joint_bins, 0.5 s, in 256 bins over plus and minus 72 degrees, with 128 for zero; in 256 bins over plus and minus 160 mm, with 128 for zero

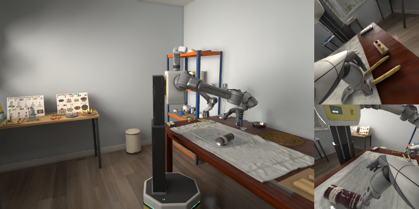R joints 67 29 -67 75 122 -101 -58, 517 -84 191, -48 -32 -82, -62 79 5, 104, tips 9 -10 133, 25 112 135, 6 113 135, -11 113 131. L joints 49 65 -93 47 -55 86 12, 469 543 41, 0 0 -100, 84 54 0, 16, tips 16 -28 122, 17 -74 124, 7 -47 80, -11 -43 71. Torso joints 792. Base. Camera -145 -1745 660, 1 98 -19, 100 -2 -2

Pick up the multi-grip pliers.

128 128 128 128 128 128 128 255 128 128 128 128 128 128 128 128 128 128 128 128 126 117 127 110 129 131 121 36 128 128 128 128 129 128 128 128 128 128 128 128 128 128 128 128
